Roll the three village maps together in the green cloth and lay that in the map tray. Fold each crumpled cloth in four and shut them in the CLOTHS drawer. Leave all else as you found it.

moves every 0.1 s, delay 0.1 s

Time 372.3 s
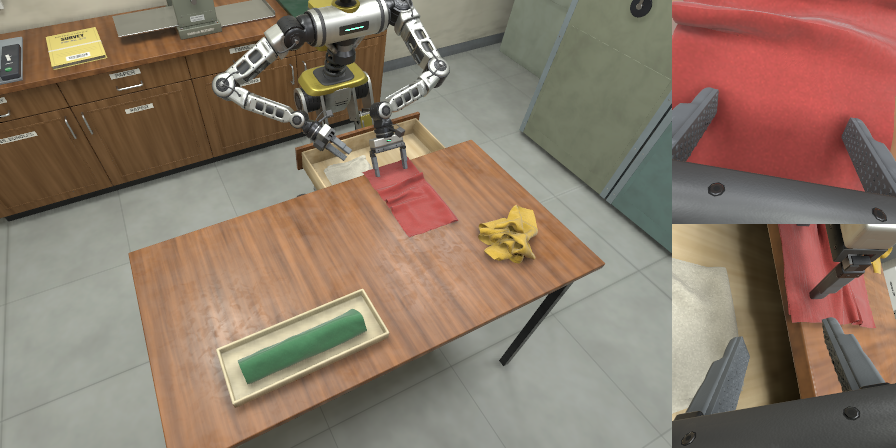C549 R514753547581544461523415452060e403711591 L553760532522583448408500460100e594706608

L497502508
L497502506
L498502504501499500500
hold
L500502501
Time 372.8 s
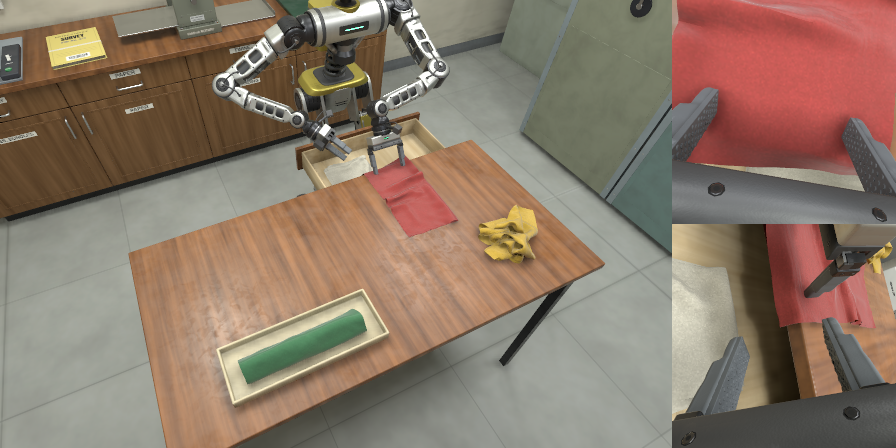C549 R514753547581544461523415452060e403711591 L552760535524583449409500458100e594707609

hold
hold
hold
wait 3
L500493501
L500484501
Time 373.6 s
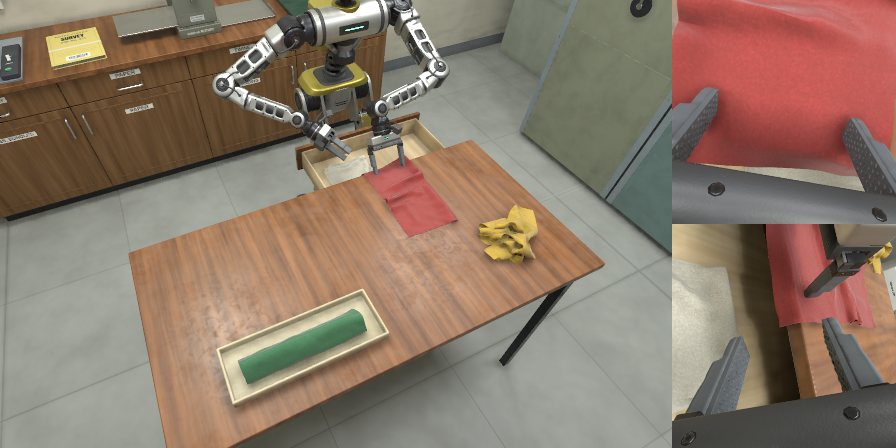C549 R514753547581544461523415452060e403711591 L552760535524583449409500458100e594707609

L500479501
L499481501500500500497
L500487502500501500500
L500493502500503500500
L501496503500505499500
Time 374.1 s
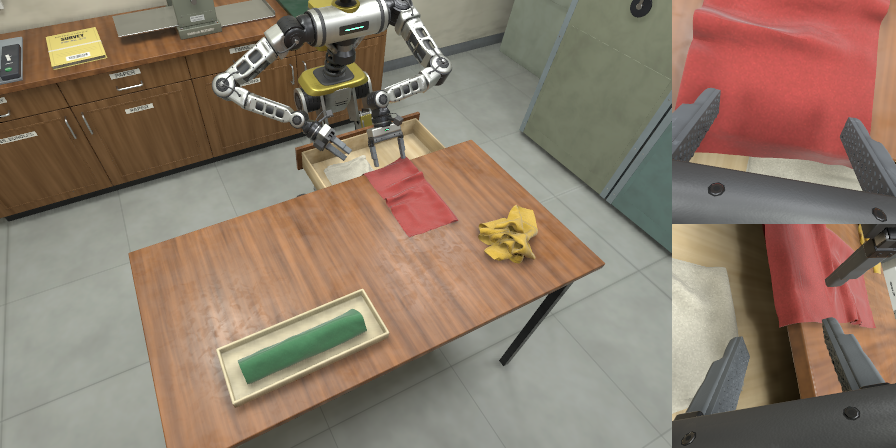C549 R514753547581544461523415452060e403711591 L551751536524583449409500458097e596703608

L502496505499506498496
L503496506499508498500
L503497506499511498500
L504498507499513497500
L504497508499514496496
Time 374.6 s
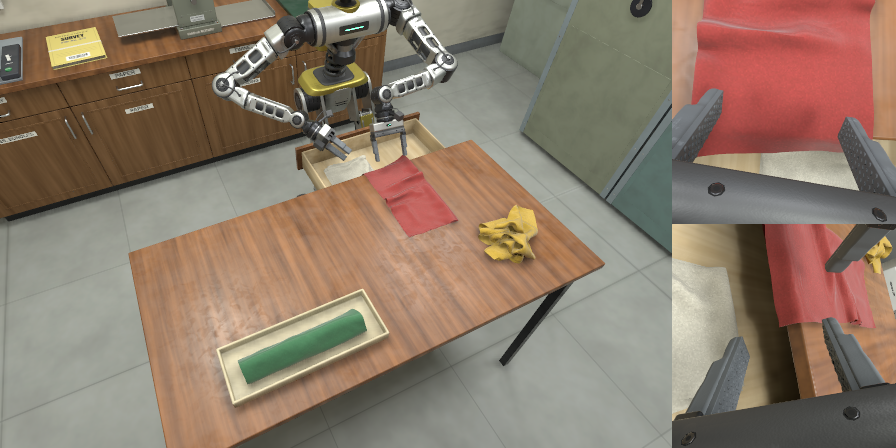C549 R514753547581544461523415452060e403711591 L553749539519581445404503472093e601701611

L504497508499514496500
L504498509499515497500
L505498510499516497500
L505498510499517496495e518490513
L504498510499517496500e517490513
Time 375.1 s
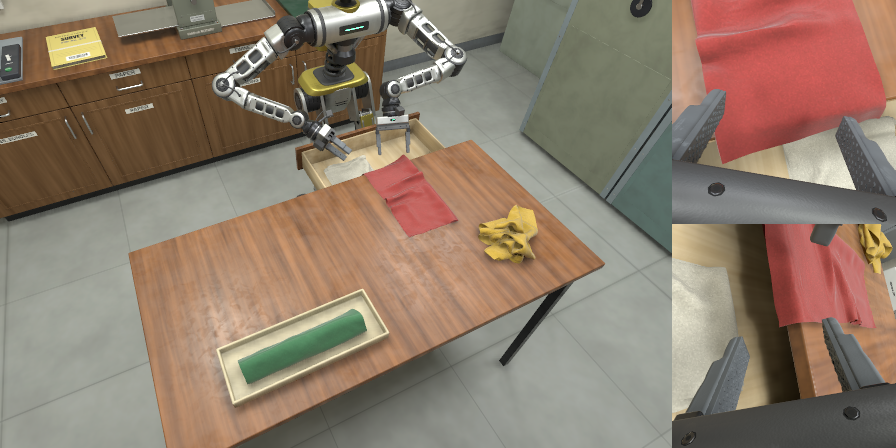C549 R514753547581544461523415452060e403711591 L555747544508579439400509499089e611699617

L505498510498517496500e516491514
L505499510498517496500
L504499509499516496496
L504500509499515496500
L504500509499514496500
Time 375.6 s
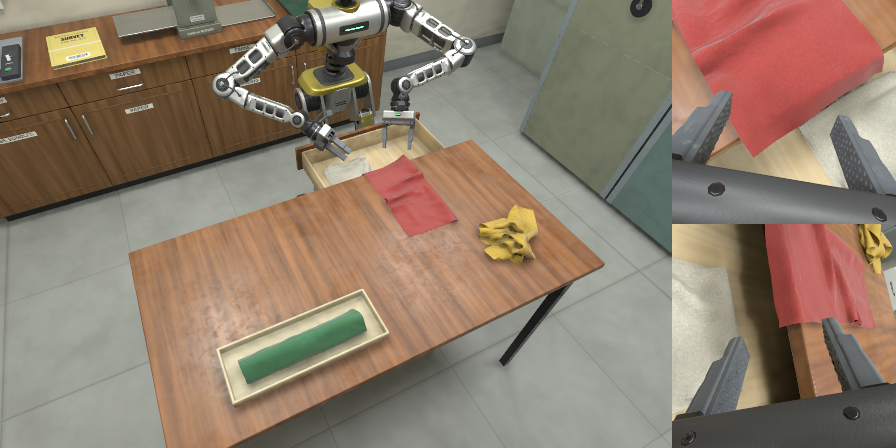C549 R514753547581544461523415452060e403711591 L557746549494577437407518531080e619693625

L504500509496513495500
L504501509493511493495
L505501509492510492500
L505502508491510491500
L505503508491511491500
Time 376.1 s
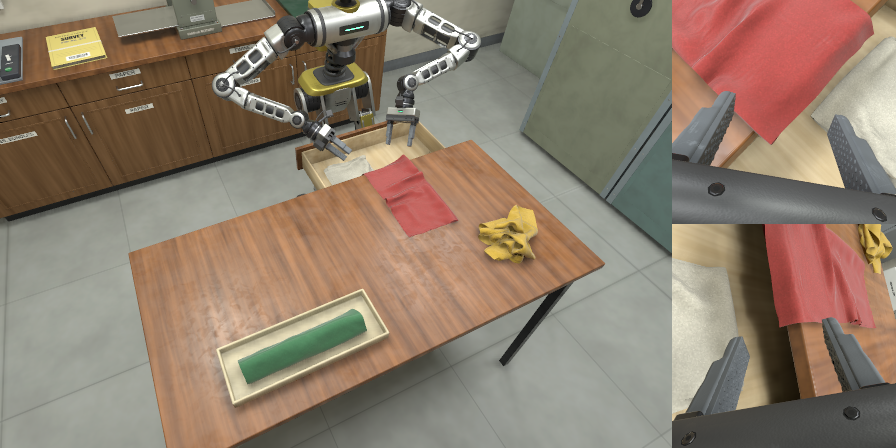C549 R514753547581544461523415452060e403711591 L560747554488572432419532549075e625692632

L504503509491511491496
L503502508492509493500e505512518
L502502506494507495500e501526523
L499502505495506496500e495543530
L501502505495506495500e488552537
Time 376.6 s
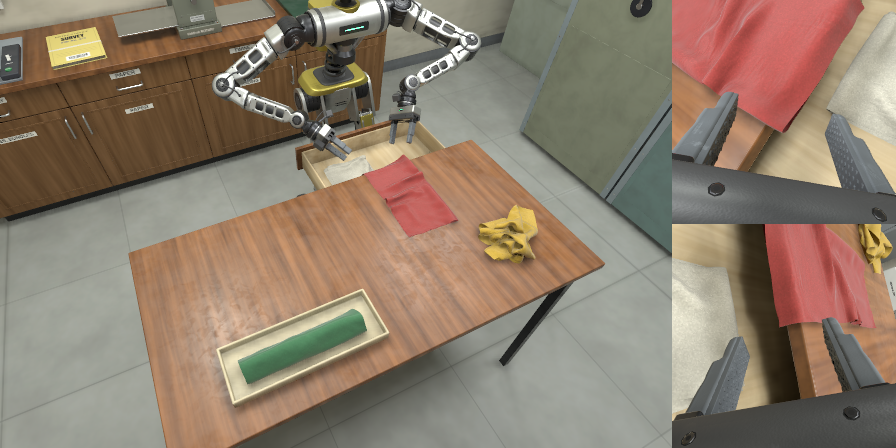C549 R514753547581544461523415452060e403711591 L562748558484563424435551556071e627699642

L505503505495506495500e481553541
L506504506494506494497e478546539
L505504506493506494496e479535534
L504504507493507493500e483524531
L504504508492509492497e488514528
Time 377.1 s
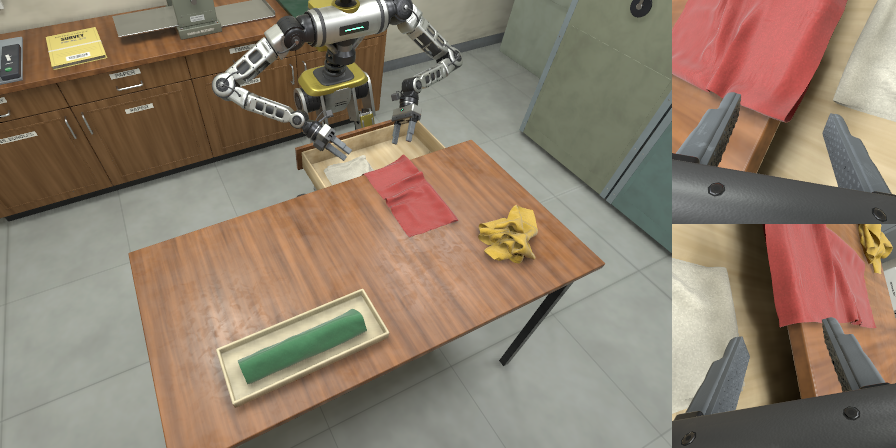C549 R514753547581544461523415452060e403711591 L564750562481557420448563557067e618724662

L503504508492509492500e494507524
L503504508492508492500e498501520
L503504507493508493500e501498516
L502504506494507494496e502496513
L502503505495506496500e502496509
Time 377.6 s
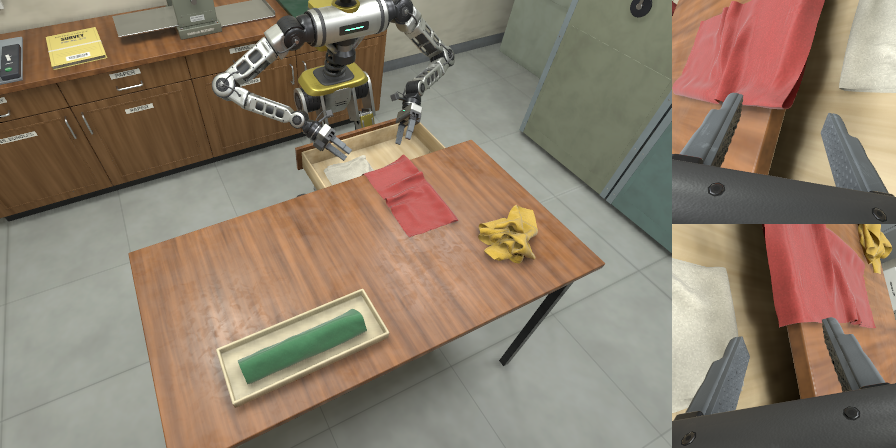C549 R514753547581544461523415452060e403711591 L565752566475549416467577554064e615727674

L501502505496505497500
L501501503498502498500
hold
hold
R510512493495500497503 L496509491494501497497e474524507
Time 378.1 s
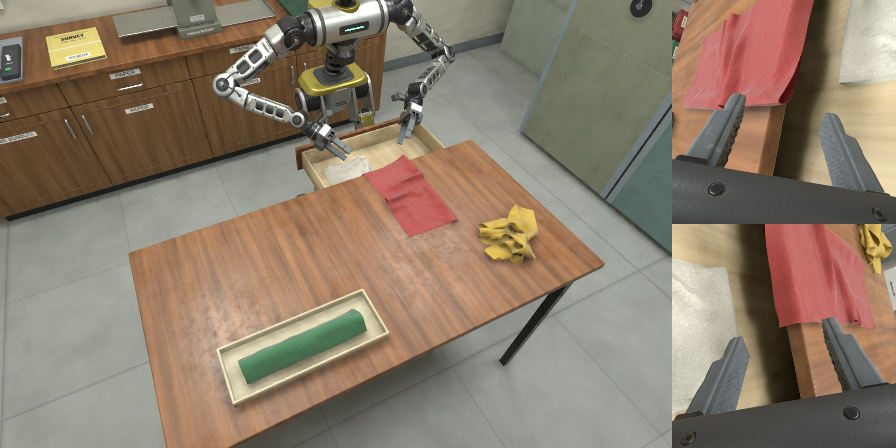C549 R514753547581544461523415452060e403711591 L566753568472545415475582552060e616725678

R520523487491499494506 L494517483487500494496e451541511
R525526485490498494500 L495520481487499494500e451536506
R526522484491498495500 L496517480489499494500e462524497
R524514484e526521494 L496511479493500496500e476515489
R521505484e521513490 L497505481e486509485
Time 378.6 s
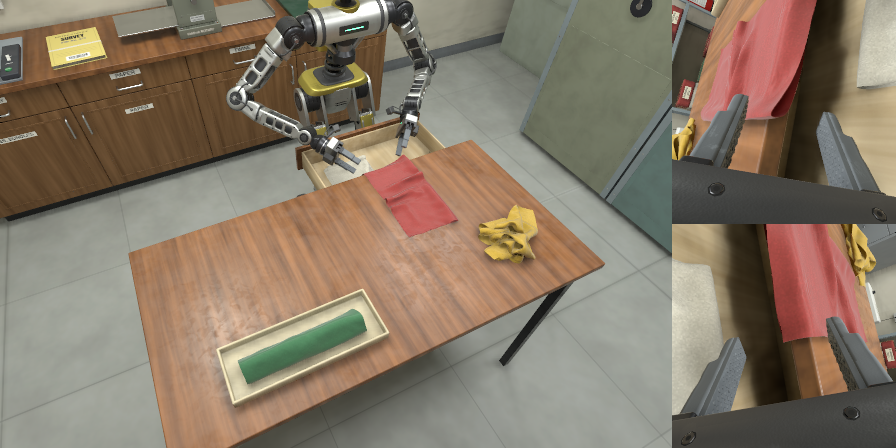C549 R524763540585531458516408465066e414727594 L564760560476531408483592536056e597740679

R519501485500500500500e519508488 L499501482e490507484
R518501486e517506488 L500501483e491505485
R514501488e514504490 L500500485
R511500491e511503493 L500501489
R506500496e506502496 L500500494
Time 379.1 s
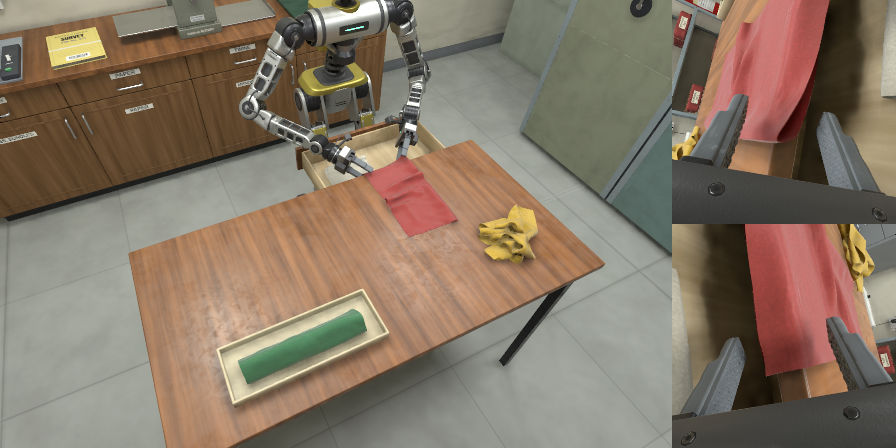C549 R534765532585530458516407466066e425732588 L563762550476530408484593534056e592743671

R502500499e502501499
hold
L500500500
hold
hold
R499496500500500500494 L500499500500500500497e495502501
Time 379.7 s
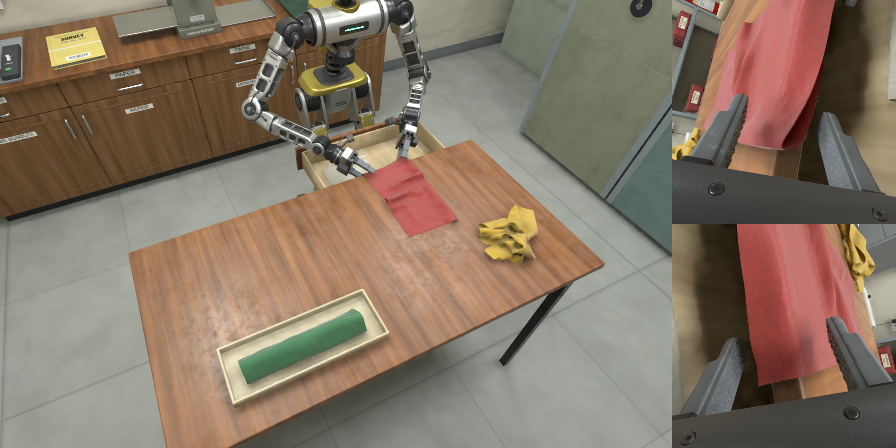C549 R536765531585530458516407466066e427732587 L563762548476530408484593534056e592743670

R499493501500500500490 L500498500500500500494
R498493503 L500498500
R498495506500500500496e497503508 L500498499500500500495e495502501
R497497507e498504511 L500497500e492503501
R497497507500500500486e498504510 L499498501500500500490
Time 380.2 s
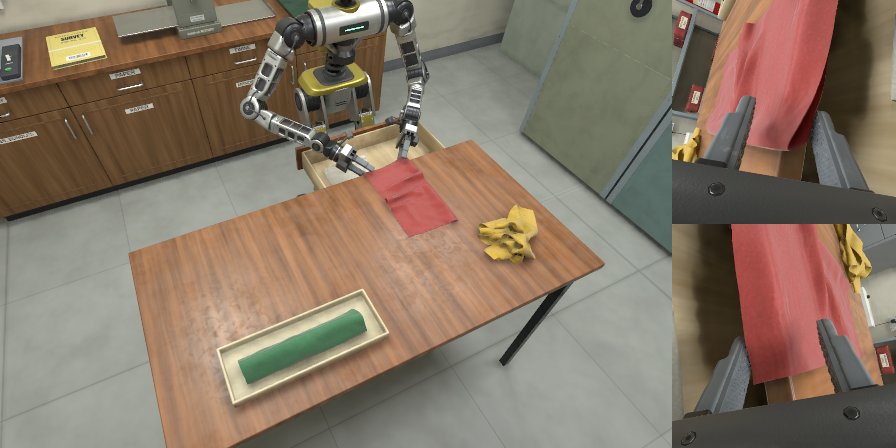C549 R535762533585531458516407466052e425732589 L563761548476530408484593534045e590744670

R497497506e497503509 L500498501
R497497506500500500484e497502508 L499498502500500500487e494502503
R498497505e498501506
R499497504499500500488e498501504 L499500502500500500488
Re499500502 L500500502
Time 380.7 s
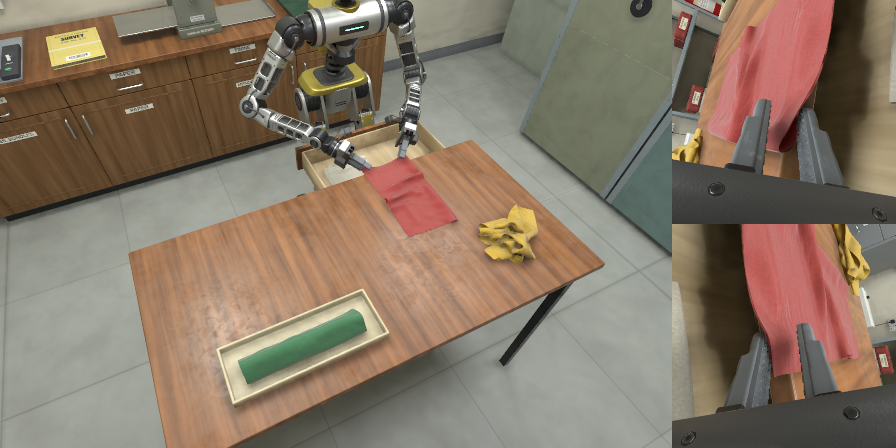C549 R533760536585531458516407466010e424734594 L562760549476530408484593534010e587745671

R499500501500500500490 L499501502500500500495
R499501501e500501502 L499502502500500500495
R500503501e501502503 L499503502
Re501502502 Le495502502
L500501500
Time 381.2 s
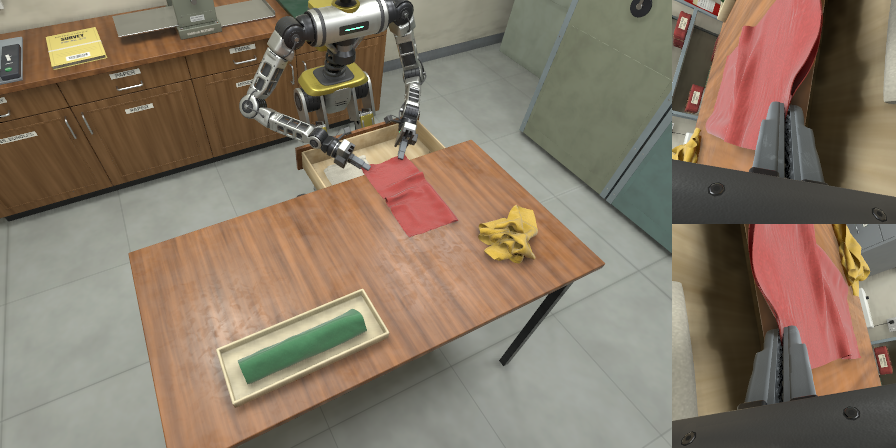C549 R533761537585530457516407466002e424734595 L562760550476530408484593534002e587745672

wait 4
L500501500
hold
hold
R501494498504500502500 L500495499503500502500
R502487496507500503500 L501488497507500504500
R502481494510500504500 L502481494510500505500
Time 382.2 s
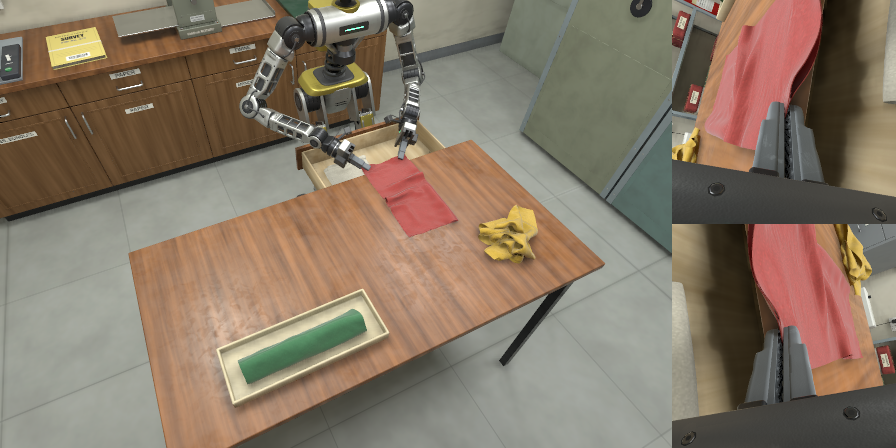C549 R533760536585532458517408464002e424734594 L562760550475531408483592536002e586746672

R503479493511500505500 L503478493511500505500
R503477493512499506500 L504475494512500505500
R503474493513499507500 L503473494513500506500
R504469492513500507500e514491473 L504469491513500507500
R505465490514500507500 L505465490514500507500
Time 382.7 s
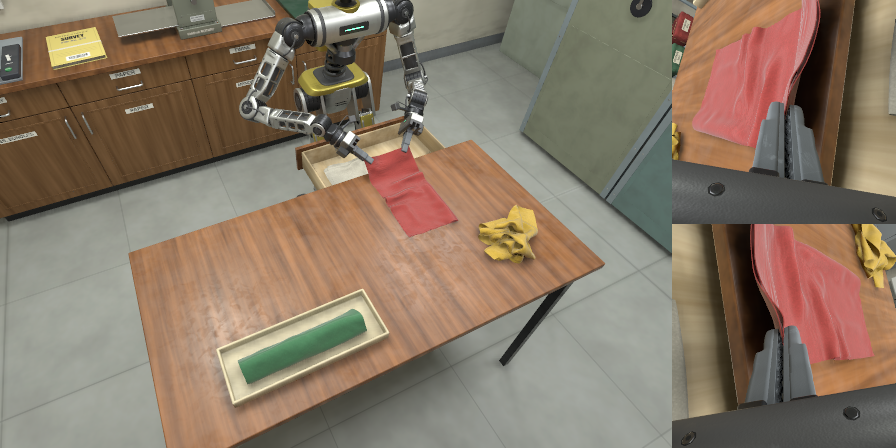C549 R535747533581549467526420446002e426730583 L564747547471547417474580554002e587745660

R506460489515500507500 L505460490515500506500
R505457489515500507500 L505457489515500506500
R504457492513500506500 L504457491514500507500e508474453
R503458494512500506500 L503458494512500506500e505473458
R502460497510500505500 L502460497510500504500e505473465
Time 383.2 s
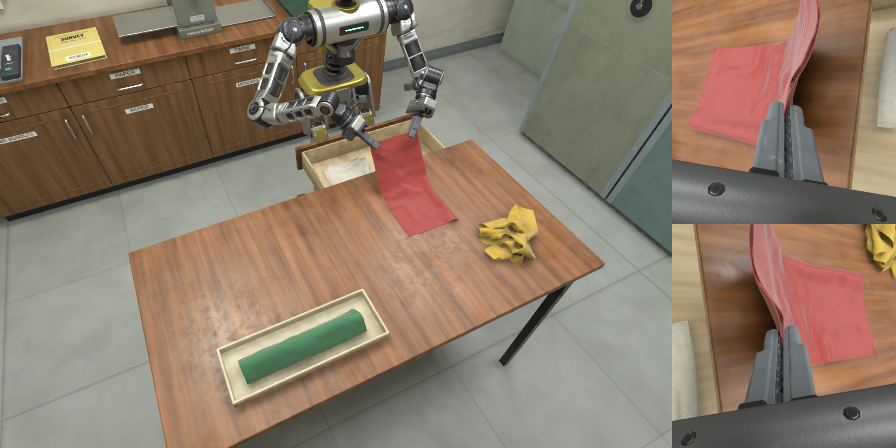C549 R537725527574565483535441427002e438720565 L566725541464564432465558573002e594734635

R502462499508500504500 L502463499509500503500e504473470
R502464500507500503500 L502464500508500503500e504474473
R502465500507500503500 L502465500506500503500e510471478
R503466501506500503500 L502466501506500502500e518467484
R503466501505500503500 L503467502506500502500e521464488
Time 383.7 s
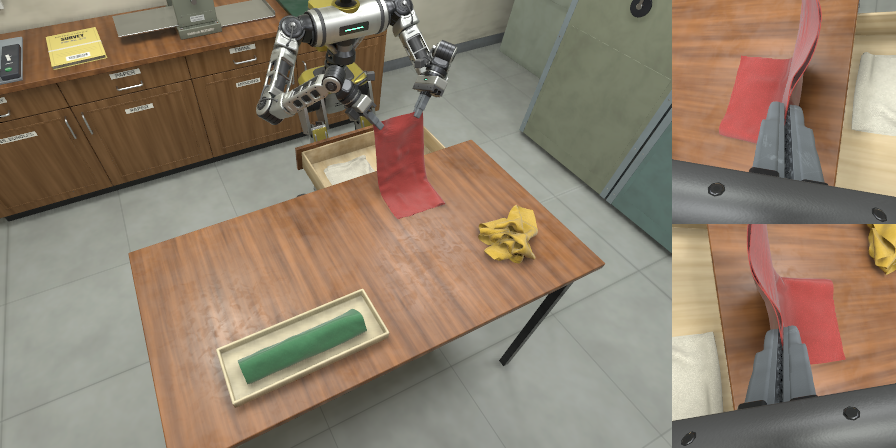C549 R539704527568573494539457418002e449708554 L567704540460571443461543581002e597719619

R503469502505500503500 L503468502505500502500e521464492
R503470502505500502500 L503470502505500502500e519464494
R503470504505500502500 L503470504505499502500e517465496
R502470506505500502500e511474492 L502470506505499502500e516464498
R502469508504500502500e506471493 L502469508505500501500e515463500
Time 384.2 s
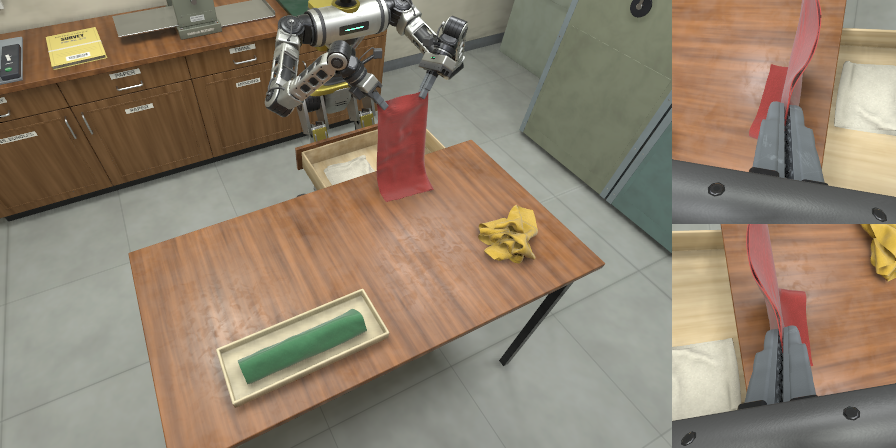C549 R540687528565576502541467415002e458696548 L569687542458576450459533585002e608699615

R502469510504500502500e503470494 L502469511504500501500e514464503
R502472513504500502500e502471496 L502472513504500501500e514466506
R502476514504500502500e500474497 L502476514504500501500e512469508
R502482515504500502500e499479499 L502482515504500501500e512476510
R502488515504500501500e501487499 L502488515504500501500e509484510
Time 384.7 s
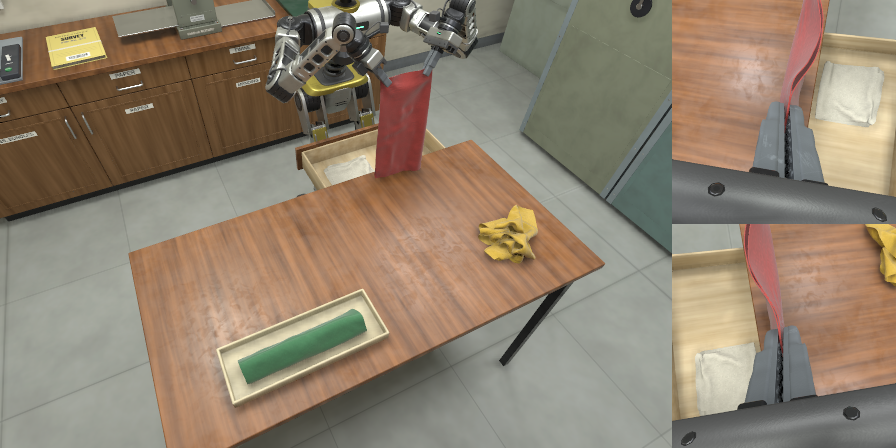C549 R541671534561579508542476413002e460680546 L570671548456579457458525587002e615680617

R503495517504500501500 L503495517505500501500e508491508
R503500519504500502500 L504500519505500501500e509495512
R504501522504500502500 L504501522505500501500e511495514
R505501525504500502500e501496500 L505501525505500501500e512497516
R505502527505500502500e498492500 L505502527505500501500e513497519
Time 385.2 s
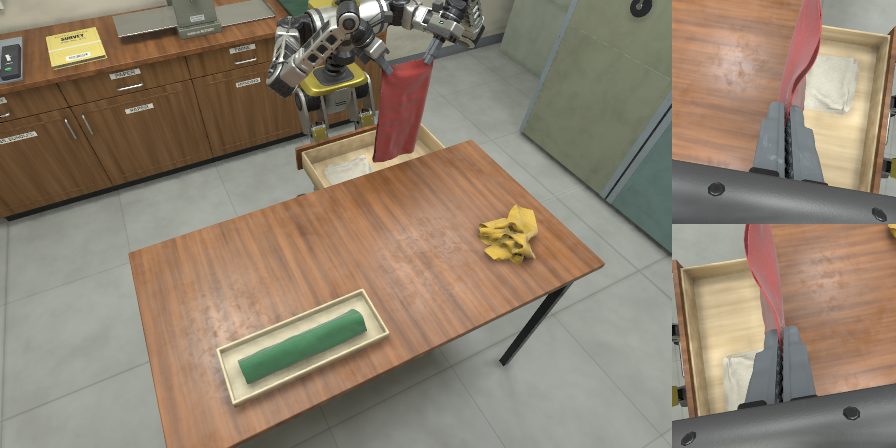C549 R543668544559580513542484411002e462677545 L572668558455582464457516589002e621674623

R505502528505500502500e501496499 L505503528505500502500e513496520
R505504528505500502500e505499500 L505504528505500501500e512498520
R505503528505499502500 L505504528505500501500
R504503527504499502500 L504503528505500501500
R503504526504500502500 L503503526505500501500e509499519
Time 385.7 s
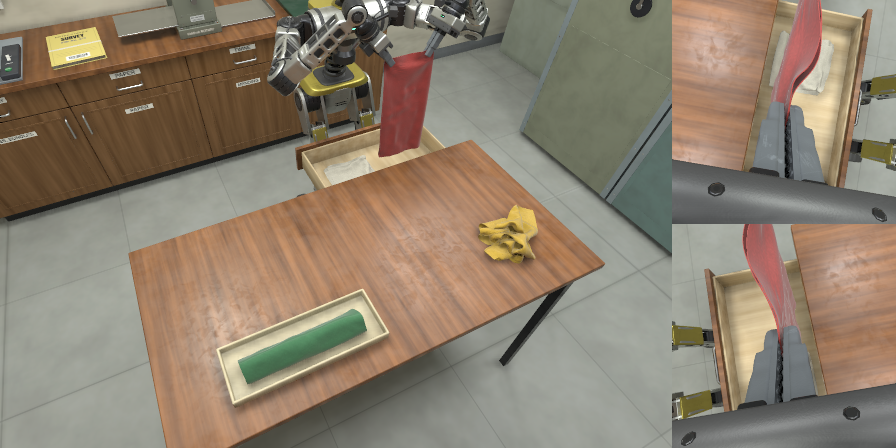C549 R546670560556581521543493410002e463675545 L574670574453584471457507590002e628674634

R502504524504500502500 L502504523505500501500e509494521
R501504521503500502500 L501504521504500501500
R500506518503500502500 L500505519504501501500
R499508517504500501500 L500507517504501501500
R499509516504500501500 L499510516503500500500
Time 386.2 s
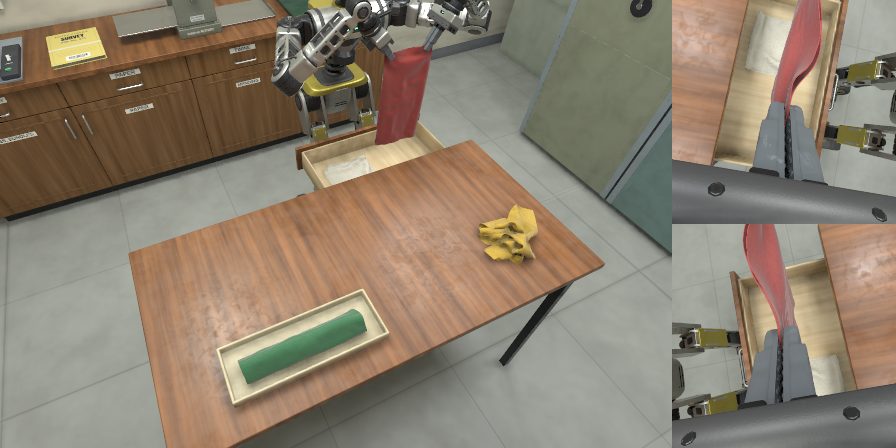C549 R547672572552581525543501410002e466676546 L575672586452585478457499590002e632673643

R498511516503500502500 L498512516503500500500
R498513516503500502500 L498513516504500501500
R498515515503500501500 L498514515504500501500
R498516514503500501500 L498515514503500501500
R498516514502500501500 L498516514503500501500
